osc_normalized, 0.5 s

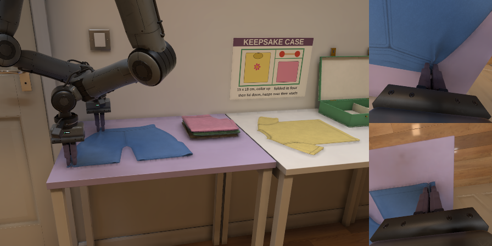R 33 48 14, 0 1 -100, -89 45 0, 7. L 239 265 15, 0 0 -100, -89 45 0, 9. Base. Camera -261 -843 455, 62 71 -33, 76 -66 1

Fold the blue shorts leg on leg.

[0.014, -0.009, 0.138, -0.012, 0.000, -0.013, 0.96, 0.001, -0.006, 0.068, 0.000, 0.000, 0.000, 0.82, 0.002, 0.000, -0.001]
